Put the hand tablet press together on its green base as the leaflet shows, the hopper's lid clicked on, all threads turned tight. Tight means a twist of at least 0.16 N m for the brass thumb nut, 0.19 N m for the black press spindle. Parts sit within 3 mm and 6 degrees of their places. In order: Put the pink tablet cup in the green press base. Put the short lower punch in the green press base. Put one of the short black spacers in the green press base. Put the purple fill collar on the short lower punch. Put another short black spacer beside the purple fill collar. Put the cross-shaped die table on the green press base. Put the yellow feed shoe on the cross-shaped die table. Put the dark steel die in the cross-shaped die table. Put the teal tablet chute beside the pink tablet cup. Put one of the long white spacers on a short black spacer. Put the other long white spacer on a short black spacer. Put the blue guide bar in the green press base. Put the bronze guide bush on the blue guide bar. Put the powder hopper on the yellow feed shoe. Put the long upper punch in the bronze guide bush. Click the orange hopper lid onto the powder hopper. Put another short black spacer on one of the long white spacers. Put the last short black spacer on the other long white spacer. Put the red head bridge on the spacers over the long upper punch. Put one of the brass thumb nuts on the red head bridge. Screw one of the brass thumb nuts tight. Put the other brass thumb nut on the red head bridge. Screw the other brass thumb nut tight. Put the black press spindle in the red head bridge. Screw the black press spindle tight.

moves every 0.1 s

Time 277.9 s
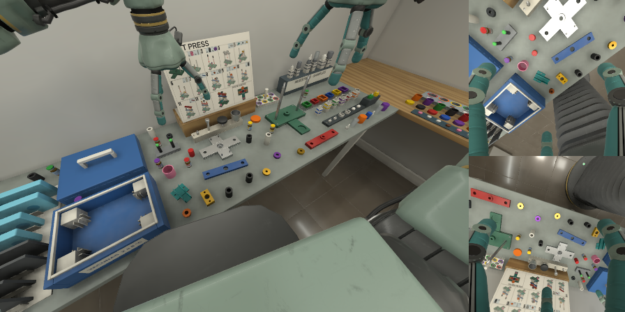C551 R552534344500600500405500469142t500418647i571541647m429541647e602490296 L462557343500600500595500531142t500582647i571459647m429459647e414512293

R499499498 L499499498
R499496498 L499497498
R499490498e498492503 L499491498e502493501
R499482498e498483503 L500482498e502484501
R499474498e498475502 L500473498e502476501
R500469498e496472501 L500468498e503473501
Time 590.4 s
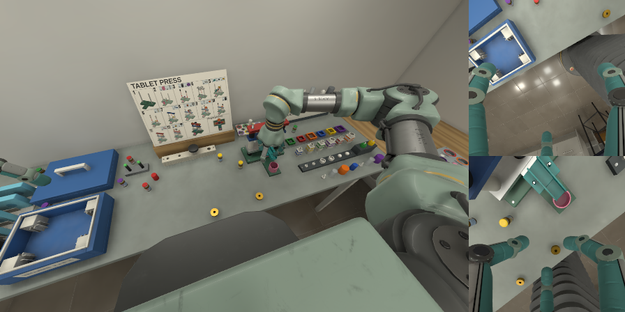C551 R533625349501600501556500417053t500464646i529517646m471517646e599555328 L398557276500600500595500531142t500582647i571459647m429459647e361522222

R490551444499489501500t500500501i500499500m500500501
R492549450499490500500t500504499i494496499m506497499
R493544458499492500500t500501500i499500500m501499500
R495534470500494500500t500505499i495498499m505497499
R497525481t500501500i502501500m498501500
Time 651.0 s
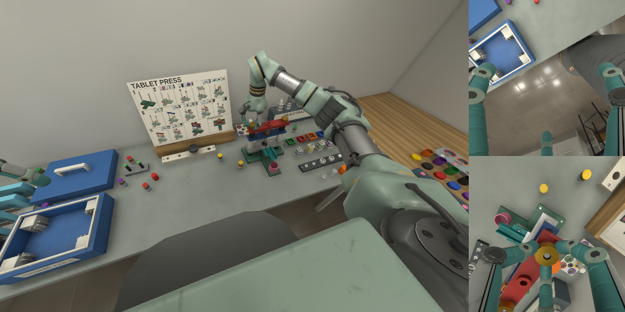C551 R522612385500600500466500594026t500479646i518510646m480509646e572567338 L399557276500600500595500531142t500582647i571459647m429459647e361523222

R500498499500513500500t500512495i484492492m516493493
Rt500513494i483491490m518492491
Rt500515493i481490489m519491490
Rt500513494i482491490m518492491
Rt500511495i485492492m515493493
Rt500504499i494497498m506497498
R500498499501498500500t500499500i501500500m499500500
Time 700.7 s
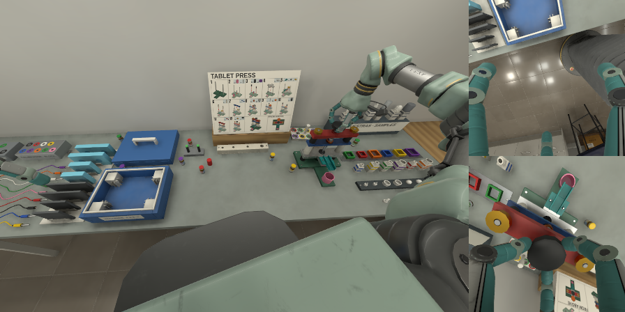C551 R611607377500600500400500506048t500468646i527516646m472516646e622546308 L398556277500600500595500531142t500582647i571459647m429459647e360523223

R499498500500569499500
R499498500500568499500e497499503
R500498500500568500500
R500498500501569500500
R500498500501567500500
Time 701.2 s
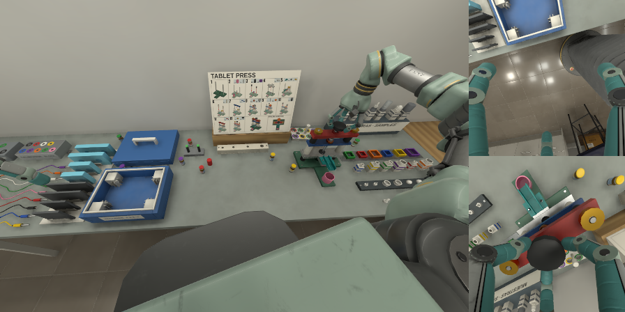C551 R611607377500600500461500592048t500468646i527515646m472516646e622547308 L398556276500600500595500531142t500582647i571459647m429459647e360523223

R500498499500559500500
R500498499500547500500
R500498499500529500500
hold
hold
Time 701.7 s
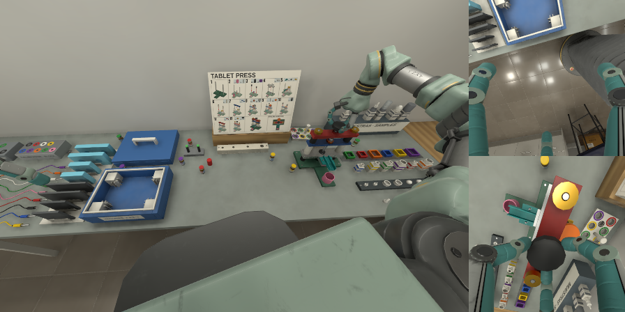C551 R611607377500600500514500599048t500468646i527515646m472516646e622548308 L398556276500600500595500531142t500582647i571459647m429459647e360523223

hold
Rt500511497i485494495m514491495
R500498499500497500500t500504499i495498499m505497499
R500498499500486500500t500499500i501500500m499500500
R500498499501471500500t500498500i502501500m498501500
R500498498501455500500t500497500i503501500m498502500
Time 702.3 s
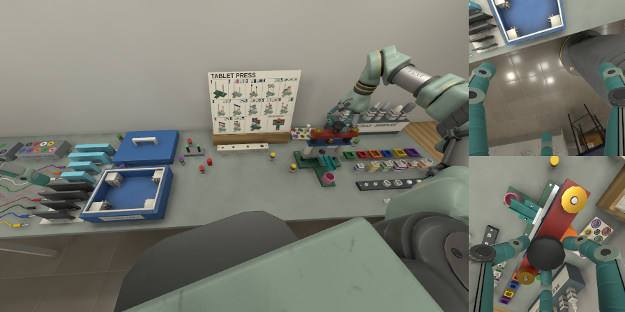C551 R611607378500600500490500600053t500465647i529517647m469516646e622548308 L398556276500600500595500531142t500582647i571459647m429459647e360523223

R500498498500444500500t500497500i503502500m497502500
R500499498500438500500m498501500
R500499499500436500500i503502500m499501500
R500498499500436500500t500499500m499501500
R499498499500436500500e497494502
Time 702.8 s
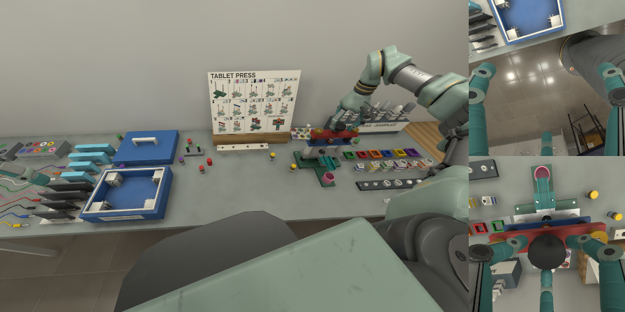C551 R611607378500600500411500545059t500462647i532519647m467518646e622547307 L398556276500600500595500531142t500582647i571459647m429459647e360523223

R499498498500436500500
R499498498500436500500
R499498498500436500500
R499499499500436500500
R500498499500436500500
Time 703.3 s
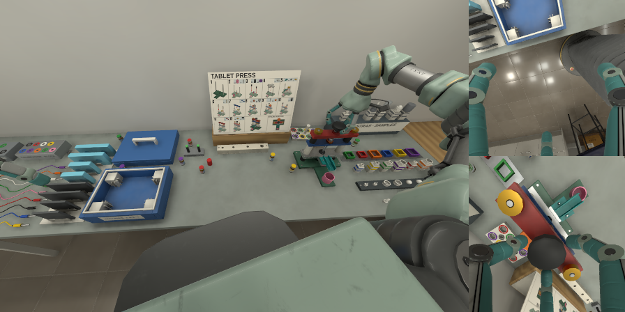C551 R611607378500600500416500446060t500462647i533519647m467519646e622545308 L398557276500600500595500531142t500582647i571459647m429459647e360523223

R500498499500436500500
R500498499500436500500
R499499499500436501500
R499499498500436501500
R499498498501436500500e498494503
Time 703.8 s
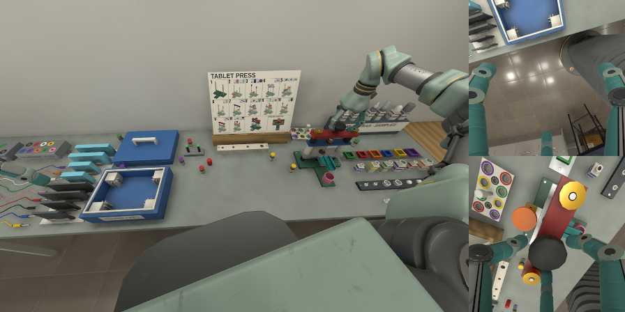C551 R611607378500600499503499400060t500462647i533519647m467519646e622545308 L398557276500600500595500531142t500582647i571459647m429459647e360523223

R500498498501436500500
R500498498500436500500
R500498498500436500500
R499498499500436500500
R500498499500436500500
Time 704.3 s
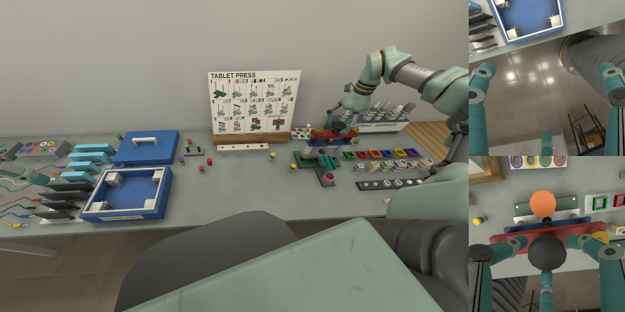C551 R611607377500600500588500452060t500462647i533519647m467519646e622542308 L398556276500600500595500531142t500582647i571459647m429459647e360523223

R500498499500436500500
R500498498500436501500
R499499498500436501500t500504500i496498500m504498500
R500498499500436500500t500505500i496497500
R500498499500438500500t500505500i496497500m504498500
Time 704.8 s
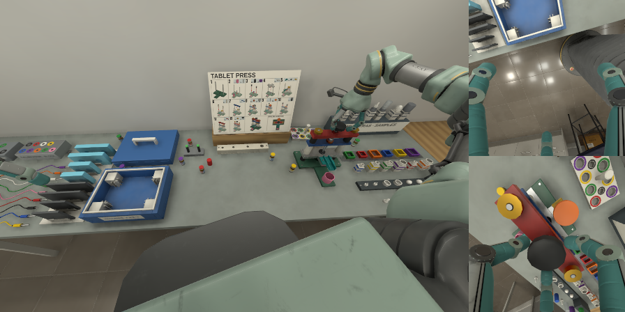C551 R611607378500600500586500551053t500466647i530517647m470517646e621542308 L398556276500600500595500531142t500582647i571459647m429459647e360523223

R499498499500445500500t500505500i496497500m504498500
R499499498500459500500t500499500i495498500m504498500e498496501
R500499498500488500500t500501500i499499500m501500500
R500499498500519500500t500507498i493495497m509496497
R500499499500545500500t500514496i485491494m516492494
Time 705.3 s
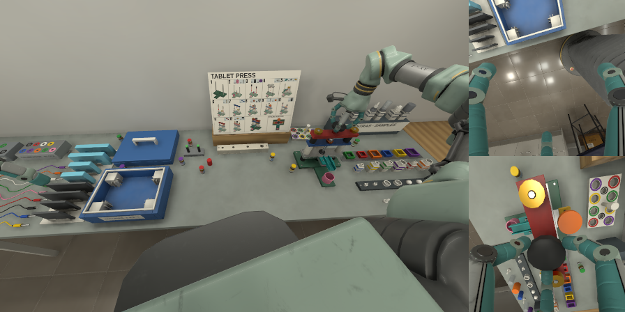C551 R611607378500600500570500572049t500467647i528515647m471517646e621541308 L398557276500600500595500531142t500582647i571459647m429459647e360523223

R500499499500560500500t500517494i479489491m520488492
R500498499500566500500
R499498498500568500500i480490492
R499498498500569499500m518488492
R499498498500569499500t500515495
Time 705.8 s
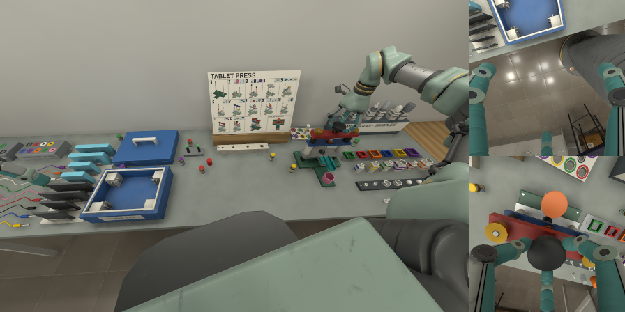C551 R611607377500600499596500473048t500468646i527516646m472517646e621543308 L398557276500600500595500531142t500582647i571459647m429459647e360523223

R499498498500569500500e498500503
R499498498501568500500
R499498499500569500500
R499498499500569499500
R499498499500569500500
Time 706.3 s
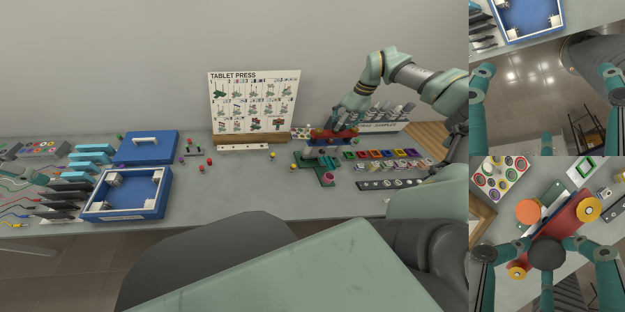C551 R611607378500600500519500402048t500468646i527516646m472517646e622543308 L398556276500600500595500531142t500582647i571459647m429459647e360523223

R499498499500568499500i480491492m518487492
R499498499500568500500
R499498499500568500500
R499498499500569500500
R499498499500569500500e498501503
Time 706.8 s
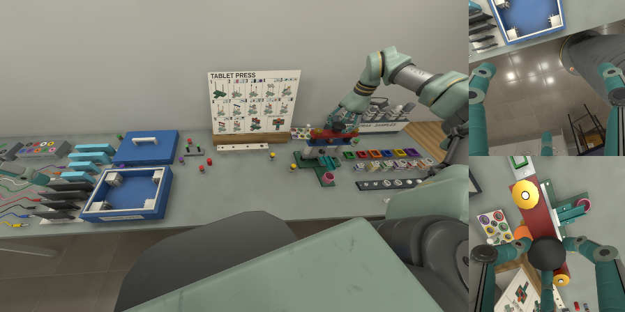C551 R611607377500600500420500439048t500468646i527516646m472517646e622546308 L398556276500600500595500531142t500582647i571459647m429459647e360523223

R499498499500569500500
R499498500500568499500
R499498500500569499500
R499498500500569500500
R499498500500569500500
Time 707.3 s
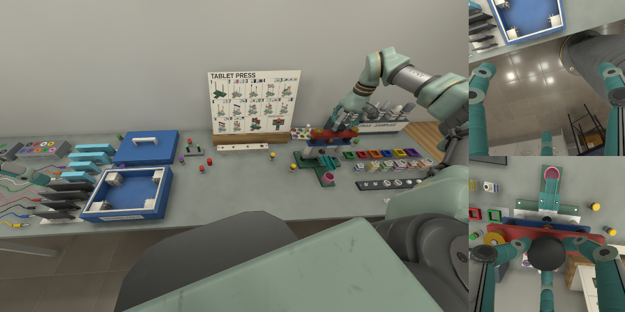C551 R611607378500600500410500545048t500468646i527516646m472516646e622547308 L398557277500600500595500531142t500582647i571459647m429459647e360523223

R500498500500568500500
R500498500500568500500e498501501
R500498499501567500500
R500498499500559500500
R500498499500547500500i479492492
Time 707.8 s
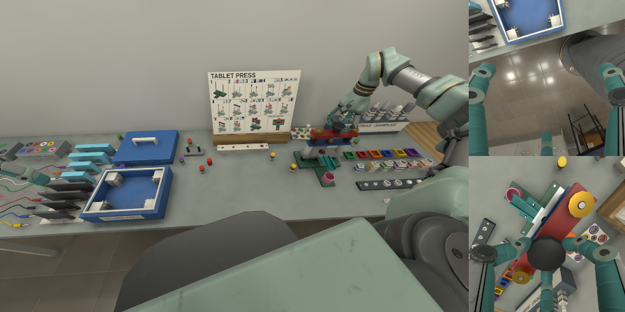C551 R611607377500600500492500600048t500468646i527516646m472516646e622548307 L398556276500600500595500531142t500582647i571459647m429459647e360523223

R500498499500529500500
hold
hold
hold
Rt500512496i485493494m514491495
R500498499500497500500t500504499i495498499m505497499
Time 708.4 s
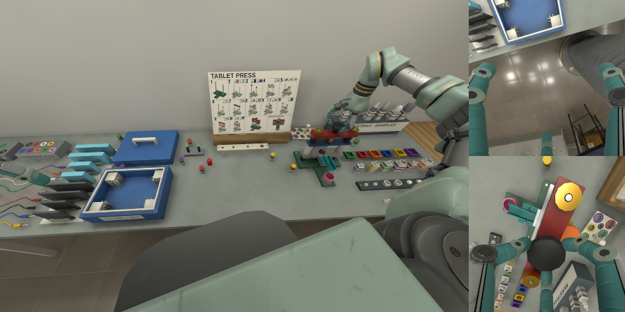C551 R611607377500600500510500600048t500468646i526516646m471516646e622548307 L398556276500600500595500531142t500582647i571459647m429459647e360523223

R500498499500486500500t500499500i501500500m499500500
R500498499500471500500t500498500i502501500m499501500
R500498499500455500500t500497500i503502500m498502500
R500498499500444500500t500496500i503502500m497503500
R500498499500438500500m497502500
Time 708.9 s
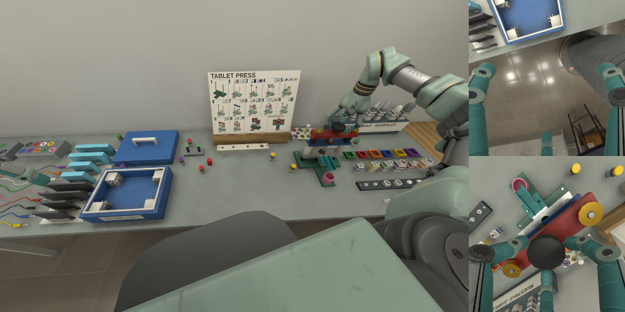C551 R611607378500600500451500587057t500463647i530519647m468518646e622548308 L398556276500600500595500531142t500582647i571459647m429459647e360523223

R499498498500436500500i503501500
R499498498500436500500e498495501
R499498498501436500500i502500500
R500498499500436501500
R500499498500436500500i501500500
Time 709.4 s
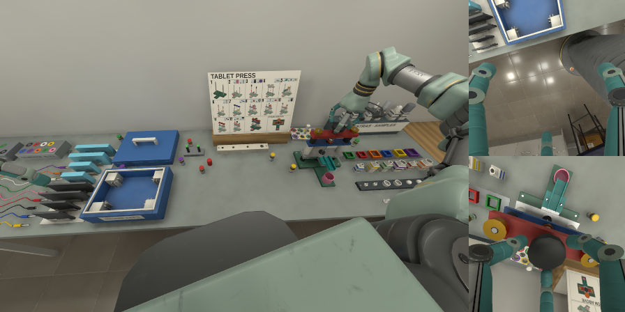C551 R611607378500600500400500502060t500462647i533519647m467519646e622546307 L398557276500600500595500531142t500582647i571459647m429459647e360523223

R500499499500436500500
R499499499500436500500
R499498499500436500500
R499498498500436500500
R499498498501436500500e498493502
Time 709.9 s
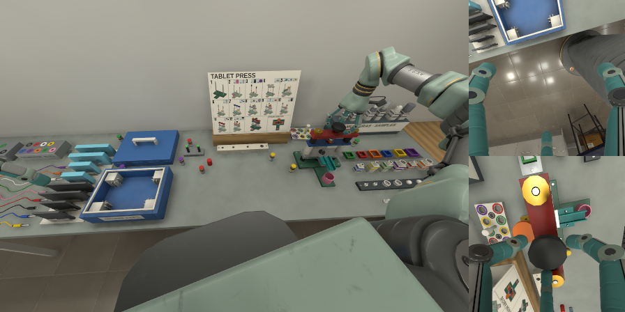C551 R611608378500600500448500415061t500462647i533519647m467519646e622546308 L398557276500600500595500531142t500582647i571459647m429459647e360523223

R500498498500436500500
R500498499500436501500
R500498499500436501500
R500498499500436500500
R499498498501436500500
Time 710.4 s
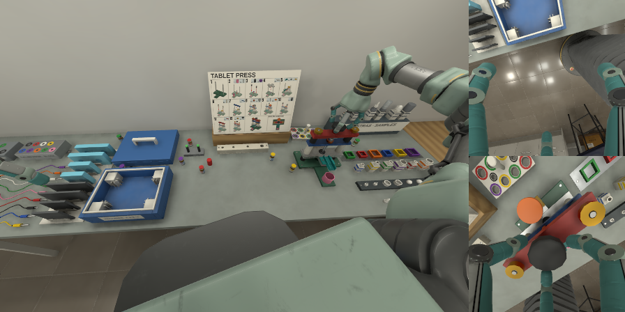C551 R611607378500600500547500412061t500462647i533519647m467519646e621543308 L398556276500600500595500531142t500582647i571459647m429459647e360522223

R499498498500436500500
R500499498500436500500
R500498499500436500500
R500498499500436500500
R499498499500436500500
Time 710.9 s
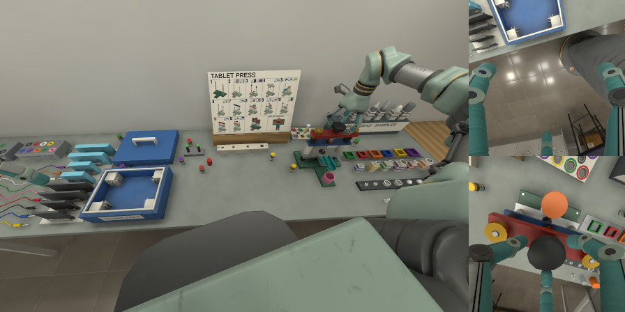C551 R611607378500600500600500496061t500462647i533519647m467519646e621542308 L398556276500600500595500531142t500582647i571459647m429459647e360522223

R499498498500436501500t500504500i496498500m504498500
R499498498500436501500t500505500i496497500
R500498498500438500500t500505500i496497500m504498500
R500499498500445500500t500505500i496497500m504498500e497495503
R500498499500458500500t500502500i495497500m500501500
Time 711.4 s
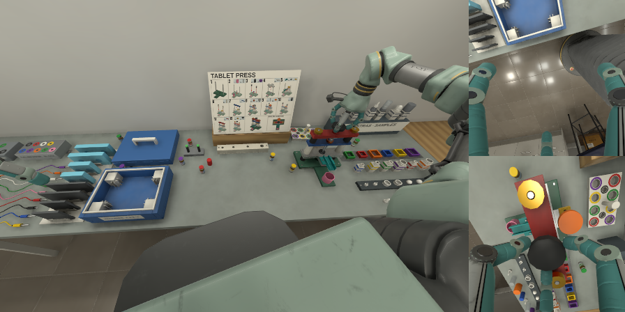C551 R611607377500600500560500580051t500467647i529517647m470516647e621541308 L398556276500600500595500531142t500582647i571459647m429459647e360523223

R500498499500488500500i498499500m502500500
R500499499500518500500t500507498i492495497m510496497
R500499499500543500500t500514496i485491494m517490494
R500499499500557500500t500517494i480489492m520488492
R500498499500564500500i481490492m519488492
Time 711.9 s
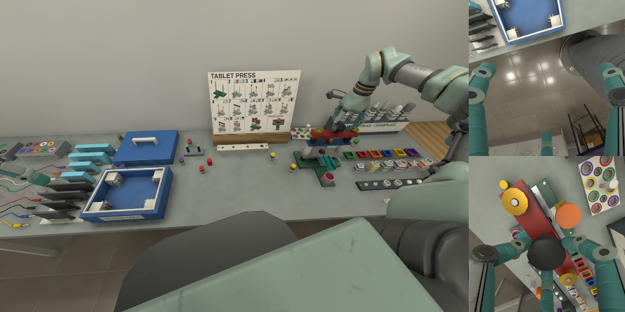C551 R611607378500600499589500545048t500468647i527515647m472517646e621542308 L398556276500600500595500531142t500582647i571459647m429459647e360523223

R500498499500565499500
R499498498500566499500i481490492
R499498498501566499500
R499498498501566500500
R499498498500565500500e498500502
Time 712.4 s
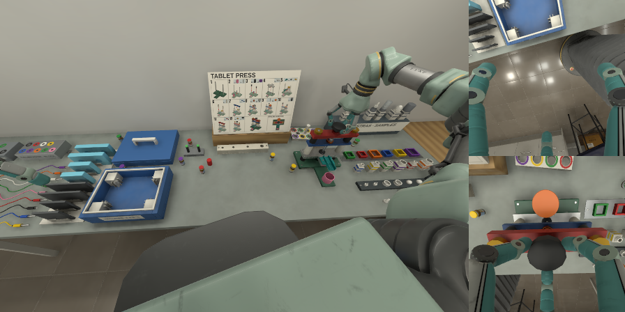C551 R611608377500600500583500444048t500468646i527516646m472517646e622543307 L398556276500600500595500531142t500582647i571459647m429459647e360523223

R499498499500565500500m518487493
R499498499500566500500
R499498499500566500500
R499498499500566500500
R499498499500566499500
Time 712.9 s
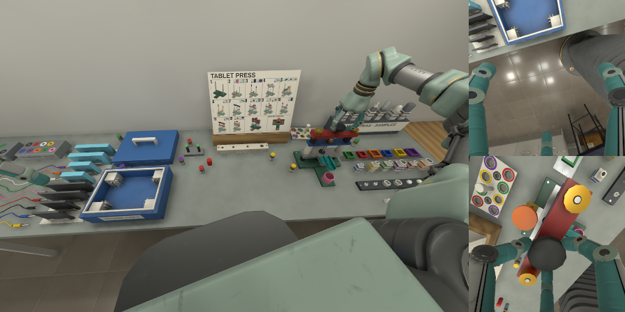C551 R611608378500600500491500400048t500469646i527516646m472517646e622544308 L398556276500600500595500531142t500582647i571459647m429459647e360523223

R499498499500566499500
R499498499500565500500
R499498499500565500500e498500502
R499498499500566500500
R499498499500566499500m518486492
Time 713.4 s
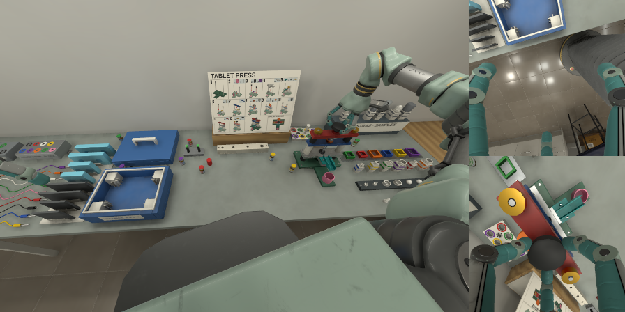C551 R611608377500600500408500460048t500468646i528516647m472517646e622545308 L398556276500600500595500531142t500582647i571459647m429459647e360523223

R499498499500566499500
R499498499500565500500
R499498499500566500500
R499498500500566500500
R499498499500566500500
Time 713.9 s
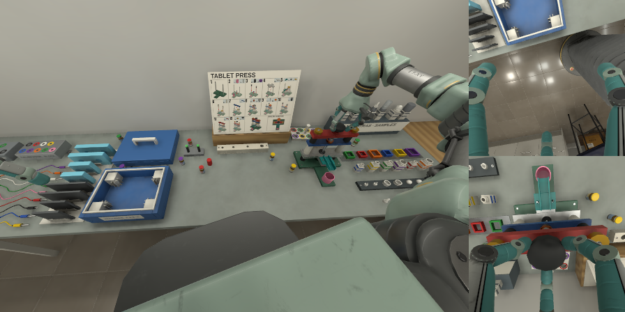C551 R611608377500600500414500552048t500468646i528515647m472516646e622547308 L398556276500600500595500531142t500582647i571459647m429459647e360523223

R500498499500565500500i480491492
R500498499500565500500e498501502
R500498499500564500500
R500498499500554500500
R500498499500543500500
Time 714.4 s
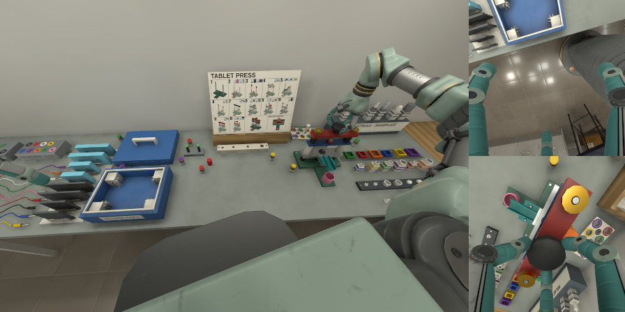C551 R611608377500600500505500600048t500468646i527515647m472516646e622548307 L398556276500600500595500531142t500582647i571459647m429459647e360523223

R500498499500528500500
R500498499500515500500
hold
hold
Rt500515495i482491493m516488493
R500498499500499500500t500507498i491496497m508494497
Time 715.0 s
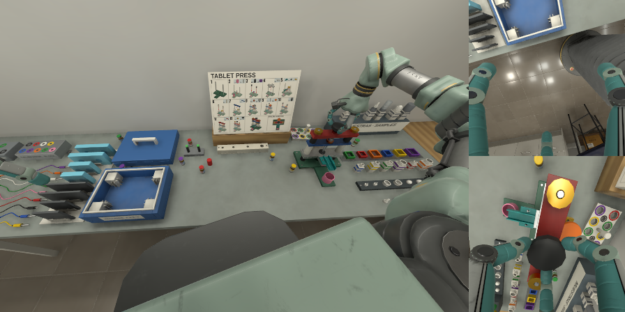C551 R611608378500600500524500597048t500468646i527515647m471515646e622549308 L398556276500600500595500531142t500582647i571459647m429459647e360523223

R500498499500497500500t500499500i500500501m500500501
R500498499500485500500t500499500i501501500m499501500
R500498498500471500500t500498500i502501500m498502500
R499499498500455500500t500497499i503502499m497502499
R499499498500444500500t500496500i505502500m497502500
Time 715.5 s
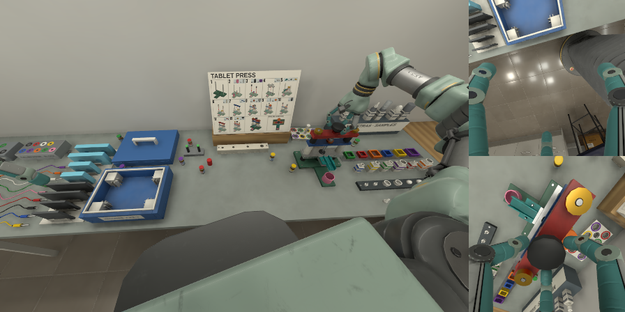C551 R611608377500600500482500598056t500463646i530517647m468517646e622548308 L398556276500600500595500531142t500582647i571459647m429459647e360523223

R499498498500437500500t500497500i504502500m498502500
R500498499500435500500
R500498499500435500500
R500498499500436500500
R499498498500436501500
